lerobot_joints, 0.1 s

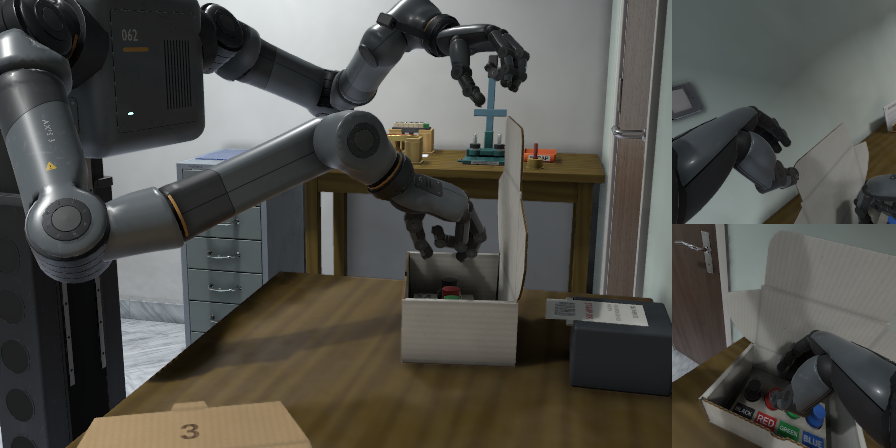R joints 27 27 -36 108 33 -62 42, 585 5 916, -4 42 -91, 95 29 9, 30, tips 17 23 123, 26 70 125, 6 70 124, -13 41 64. L joints 32 59 -27 125 36 -48 58, 620 114 1129, 39 -45 -80, -86 14 -50, 33, tips 17 -22 123, 26 -72 125, 6 -72 124, -13 -40 67. Torso joints 657. Base. Camera 869 -1020 1192, -39 89 -22, 92 40 -1
{"right_j1.pos": 26.9, "right_j2.pos": 27.1, "right_j3.pos": -36.1, "right_j4.pos": 108.3, "right_j5.pos": 33.2, "right_j6.pos": -62.0, "right_j7.pos": 42.4, "right_grip.pos": 32, "right_thumb_x.pos": 17.0, "right_thumb_y.pos": 23.2, "right_thumb_z.pos": 123.4, "right_index_x.pos": 25.6, "right_index_y.pos": 70.3, "right_index_z.pos": 124.8, "right_middle_x.pos": 5.6, "right_middle_y.pos": 70.0, "right_middle_z.pos": 124.4, "right_ring_x.pos": -13.2, "right_ring_y.pos": 40.6, "right_ring_z.pos": 63.5, "left_j1.pos": 32.5, "left_j2.pos": 59.0, "left_j3.pos": -26.9, "left_j4.pos": 125.2, "left_j5.pos": 36.3, "left_j6.pos": -48.2, "left_j7.pos": 58.1, "left_grip.pos": 35, "left_thumb_x.pos": 16.7, "left_thumb_y.pos": -22.2, "left_thumb_z.pos": 123.5, "left_index_x.pos": 25.8, "left_index_y.pos": -71.6, "left_index_z.pos": 124.8, "left_middle_x.pos": 5.6, "left_middle_y.pos": -72.1, "left_middle_z.pos": 124.5, "left_ring_x.pos": -13.1, "left_ring_y.pos": -40.2, "left_ring_z.pos": 66.5, "t1.pos": 656.8, "forward.pos": 0.0, "left.pos": 0.0, "turn_left.pos": 0.0}

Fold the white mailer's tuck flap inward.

{"right_j1.pos": 21.4, "right_j2.pos": 31.0, "right_j3.pos": -32.8, "right_j4.pos": 117.5, "right_j5.pos": 31.1, "right_j6.pos": -59.2, "right_j7.pos": 41.6, "right_grip.pos": 33, "right_thumb_x.pos": 17.1, "right_thumb_y.pos": 22.7, "right_thumb_z.pos": 123.4, "right_index_x.pos": 25.5, "right_index_y.pos": 70.7, "right_index_z.pos": 124.8, "right_middle_x.pos": 5.6, "right_middle_y.pos": 70.6, "right_middle_z.pos": 124.4, "right_ring_x.pos": -13.3, "right_ring_y.pos": 39.9, "right_ring_z.pos": 66.4, "left_j1.pos": 38.9, "left_j2.pos": 50.0, "left_j3.pos": -33.6, "left_j4.pos": 122.6, "left_j5.pos": 22.5, "left_j6.pos": -61.3, "left_j7.pos": 67.9, "left_grip.pos": 26, "left_thumb_x.pos": 17.2, "left_thumb_y.pos": -26.7, "left_thumb_z.pos": 123.0, "left_index_x.pos": 25.8, "left_index_y.pos": -69.2, "left_index_z.pos": 124.3, "left_middle_x.pos": 5.6, "left_middle_y.pos": -69.7, "left_middle_z.pos": 124.0, "left_ring_x.pos": -13.3, "left_ring_y.pos": -40.5, "left_ring_z.pos": 66.1, "t1.pos": 656.7, "forward.pos": 0.0, "left.pos": 0.0, "turn_left.pos": 0.0}
